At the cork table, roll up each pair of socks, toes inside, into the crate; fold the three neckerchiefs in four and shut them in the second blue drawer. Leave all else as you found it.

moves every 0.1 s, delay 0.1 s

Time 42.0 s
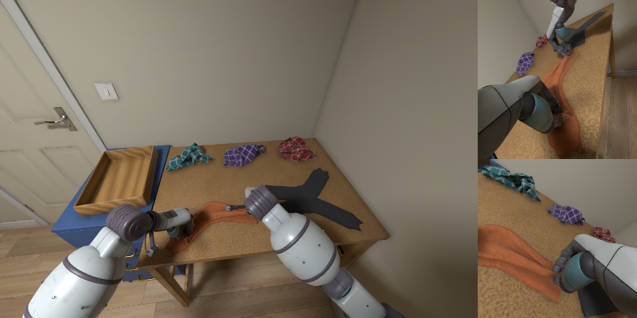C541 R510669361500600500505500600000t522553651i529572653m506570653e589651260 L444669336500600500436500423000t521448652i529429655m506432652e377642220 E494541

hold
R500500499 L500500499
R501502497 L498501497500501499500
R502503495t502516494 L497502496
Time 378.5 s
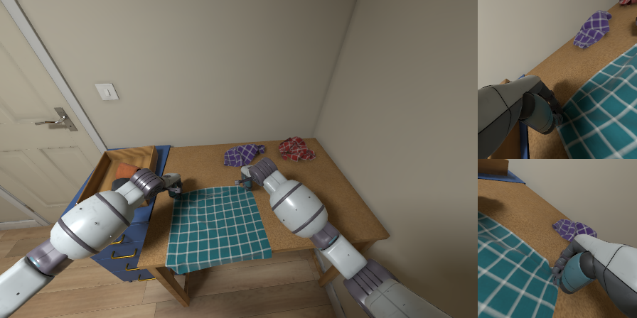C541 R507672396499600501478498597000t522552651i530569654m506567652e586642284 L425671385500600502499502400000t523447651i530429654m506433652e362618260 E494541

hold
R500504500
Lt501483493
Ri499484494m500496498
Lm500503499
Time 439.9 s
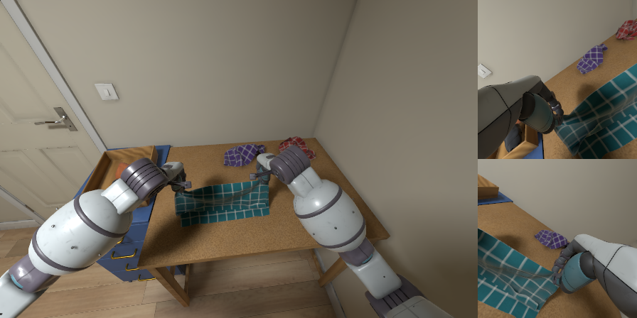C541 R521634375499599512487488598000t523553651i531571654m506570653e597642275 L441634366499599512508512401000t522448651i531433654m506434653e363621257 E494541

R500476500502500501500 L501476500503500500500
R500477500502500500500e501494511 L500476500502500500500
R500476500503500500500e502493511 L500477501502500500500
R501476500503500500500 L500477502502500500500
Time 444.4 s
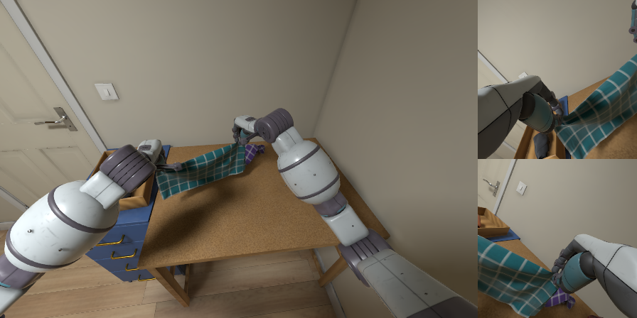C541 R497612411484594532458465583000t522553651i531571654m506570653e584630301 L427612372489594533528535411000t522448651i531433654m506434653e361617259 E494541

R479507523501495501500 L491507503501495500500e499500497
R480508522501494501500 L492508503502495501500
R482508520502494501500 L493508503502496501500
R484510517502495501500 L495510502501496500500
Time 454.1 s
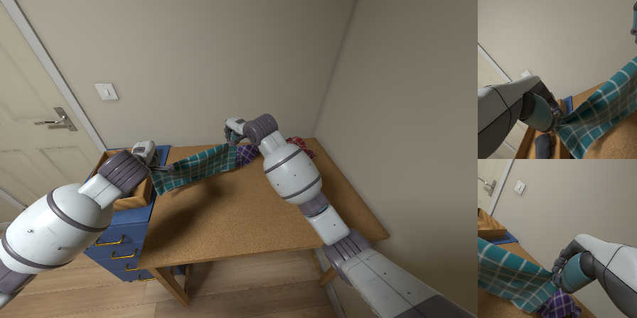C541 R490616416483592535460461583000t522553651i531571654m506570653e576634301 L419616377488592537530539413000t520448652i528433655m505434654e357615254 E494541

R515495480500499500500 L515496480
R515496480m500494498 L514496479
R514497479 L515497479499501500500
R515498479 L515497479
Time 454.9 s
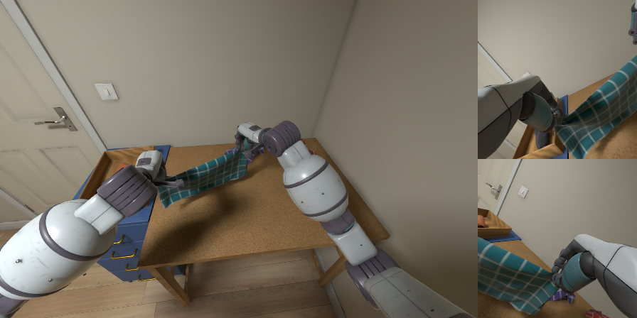C541 R502613399483592535460461583000t522553651i531570654m506569653e589637290 L431613360488592537528539412000t520448652i528433655m505434654e359618252 E494541

R515501475 L514502475
R516504474498500499500 L516503473498500499500
R515505472 L515504476
R515505473498500499500 L510504485498500500500
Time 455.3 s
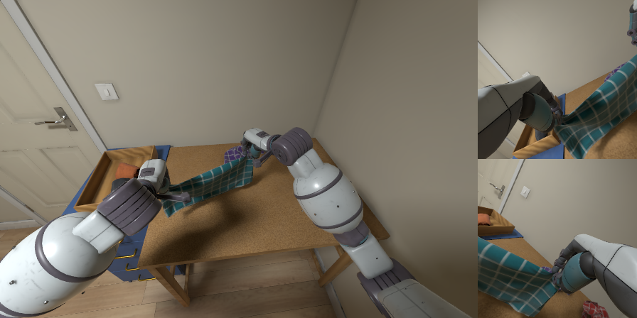C541 R508614389483592534459462583000t522553651i531570654m506569653e596639283 L437614350489592537528538412000t520448652i528433655m505434654e360621250 E494541

R514506475
R509505485
hold
hold
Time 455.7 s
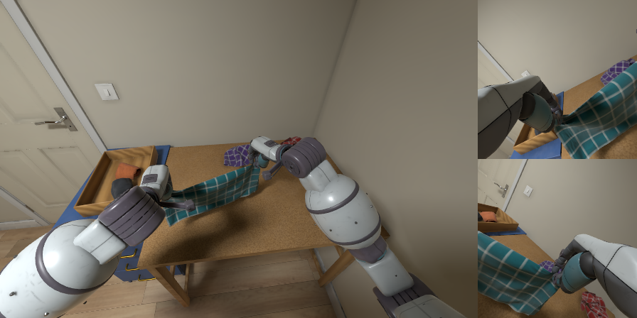C541 R513616379484593533459463583000t522553651i531570654m506569653e602640275 L440615346489593535528537411000t520448652i528433655m505434654e361622250 E494541

hold
R500500500 L500500500
hold
hold
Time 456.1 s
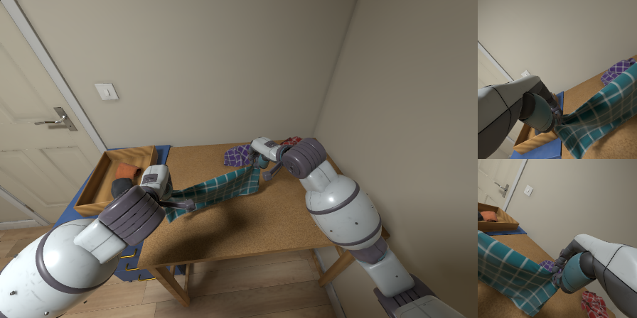C541 R513617379484593533459464584000t522553651i531570654m506569653e602640275 L440615346489593535528537411000t520448652i528433655m505434654e361622249 E494541

hold
hold
hold
hold
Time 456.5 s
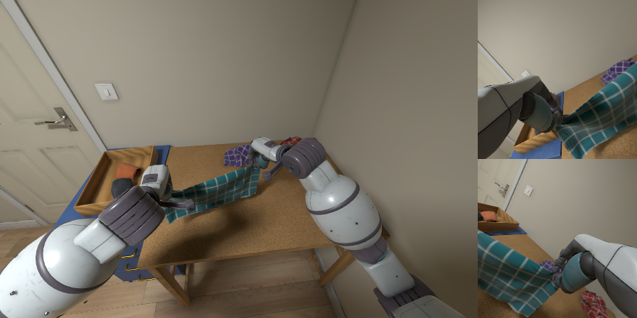C541 R513616379484593533459464584000t522553651i531570654m506569653e602640275 L440615346489593535528537411000t520448652i528433655m505434654e361622250 E494541

hold
hold
hold
hold
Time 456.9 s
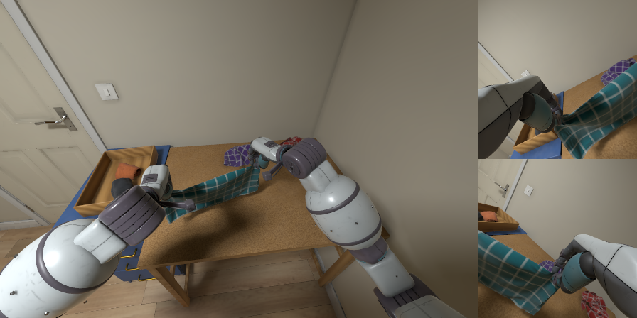C541 R513616379484593533459464584000t522553651i531570654m506569653e602640275 L440615346489593535528537411000t520448652i528433655m505434654e361622250 E494541

hold
hold
hold
hold
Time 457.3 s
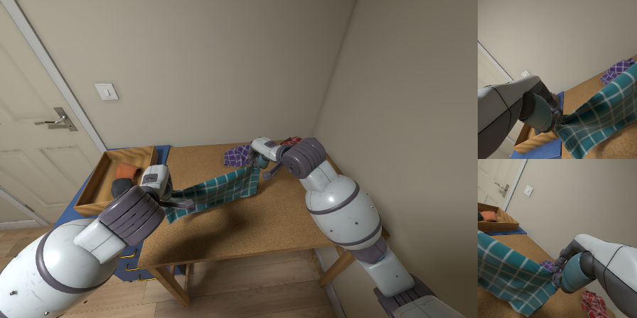C541 R513616379484593533459464584000t522553651i531570654m506569653e602640275 L440615346489593535528537411000t520448652i528433655m505434654e361622250 E494541

hold
hold
hold
hold
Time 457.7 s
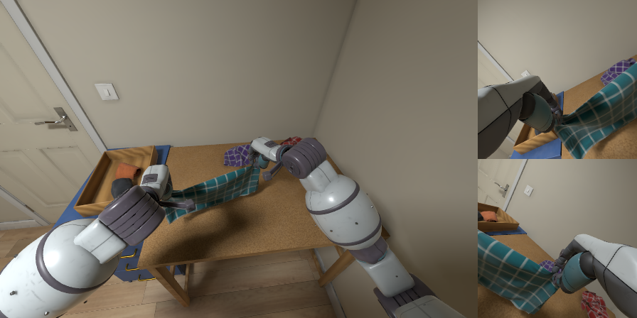C541 R513616379484593533459464584000t522553651i531570654m506569653e602640275 L440615346489593535528537411000t520448652i528433655m505434654e361622250 E494541

hold
hold
hold
R500505500498501499500 L501506499499501500500
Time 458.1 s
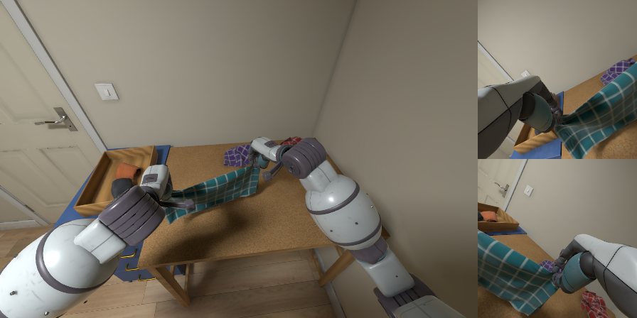C541 R513616379484593533459464584000t522553651i531570654m506569653e602640275 L440615346489593535528537411000t520448652i528433655m505434654e361622250 E494541

R501510501497503499500 L502513499497502499500e495498495
R500515502495504498500 L501519499495504499500
R499517503495505498500 L500520501494505498500
R497516506495504498500 L498519504495503498500
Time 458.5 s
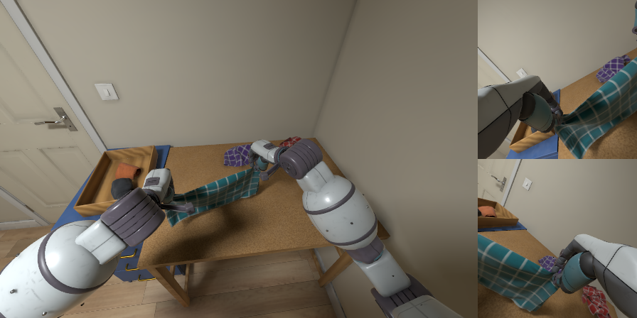C541 R513621380487595529462469587000t522553651i531570654m506569653e600640275 L440621346491595531525532409000t520448652i528433655m505434654e360622248 E494541

R496515510496502498500 L496516508496501499500
R494513516497500498500 L494513514497500499500
R491512520497500499500 L491512519497500499500
R489512522497500499500 L489512523497500499500
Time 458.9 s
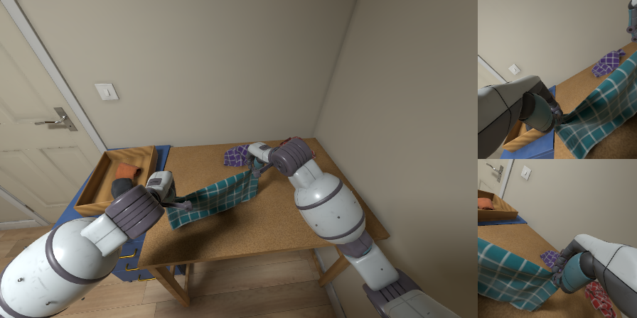C541 R512627384490597524463474589000t522553651i531570654m506570653e597641278 L438627350493596526524526406000t520448652i528433655m505434654e359621247 E494541

R489512522497500499500 L488512524497500499500
R490512521497500499500 L489512521496500499500e499496507
R491513519497500499500 L491513519496500499500e499496506
R492513518497500498500 L492513518497500499500e500498506
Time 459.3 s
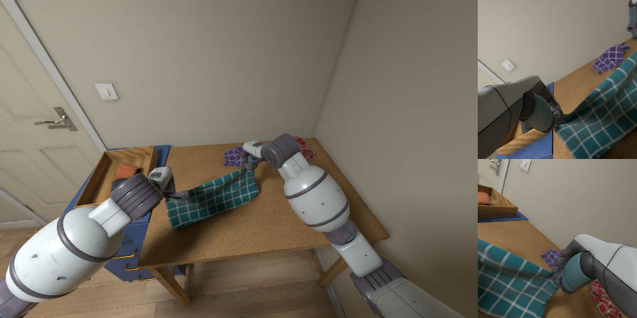C541 R507632393492598519463480591000t522553651i531570654m506570653e591640284 L434632358495598520524521405000t520448652i528433655m505434654e360621249 E494541

R492515517497500498500 L492515517497500499500
R492516516496500498500 L492516516496500499500
R492515516496500499500 L492515517496500499500
R493515517497500499500 L492516517496500499500
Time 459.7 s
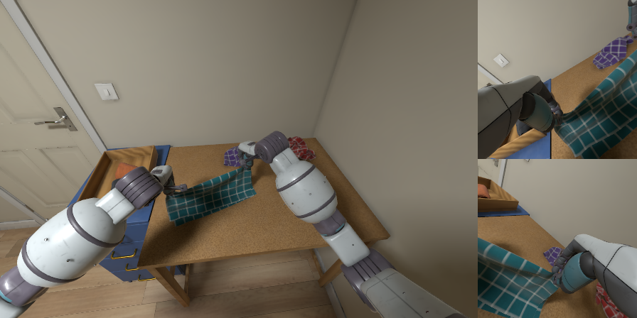C541 R504638399495599513462486592000t522553651i531570654m506570653e586638290 L431638365496599515524515404000t520448652i528433655m505434654e360620252 E494541

R493517516497500499500 L492516516496500499500
R493516516496500498500 L492516516496500499500
R492516516496500498500 L492516516496500499500
R492516517496500498500 L492516516496500499500
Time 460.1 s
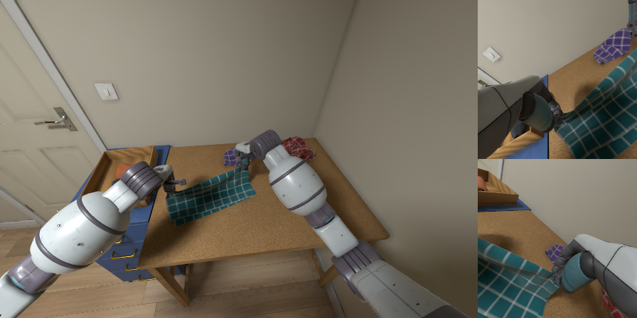C541 R501645406497600508462492592000t522553651i531570654m506570654e581637295 L428645372497600509524509403000t520448652i528433655m505434654e362621255 E494541

R492516517497500499500 L492516516497500498500
R493515517497500499500 L492516517497500499500
R492516516497500499500 L492516516497500499500
R492515516497500498500 L492515516497500499500
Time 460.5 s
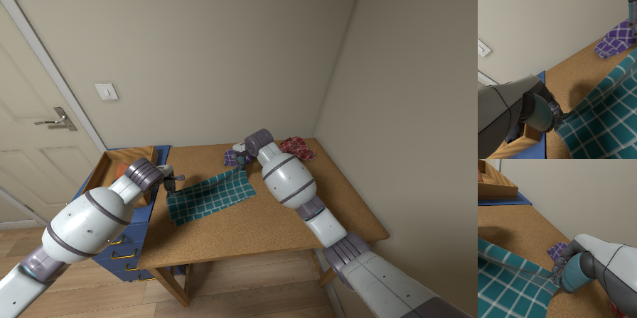C541 R498652413499600502462498592000t522553651i531570654m506570654e575635300 L425652378499600503524503403000t520448652i528433655m505434654e364622258 E494541

R492516516497500498500 L492516517497500499500e504498510
R492516517497500499500 L492516517496500499500
R493516517497500499500 L492516516496500499500
R493516516497500499500 L492516516497500499500
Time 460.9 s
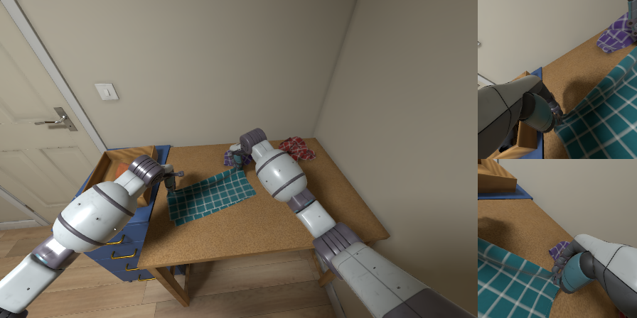C541 R495658419501600497462503592000t522553651i531570654m506570654e569632305 L422658385501600498524498403000t520448652i528433655m505434654e367621262 E494541

R492515516497500498500 L492516516497500500500
R492516516497500498500 L491516516497500500500
R492515516497500499500 L492515516497500499500
R495513513498501499500 L493512513498500499500
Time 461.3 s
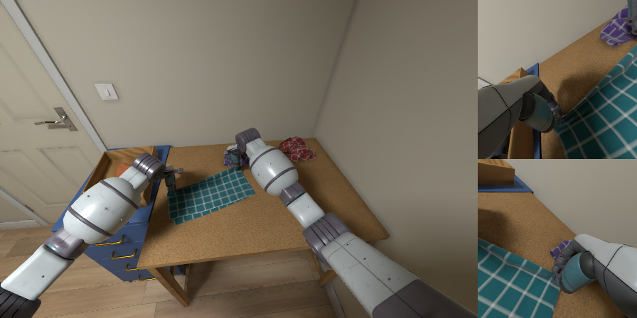C541 R492665426503600492462509592000t522553651i531570654m506570654e562628311 L419665391501600493524493403000t520448652i528433655m505434654e370622267 E494541

R496508509 L496508509498500500500
R498504504500500500500 L498504504
L499501501500500500500
hold
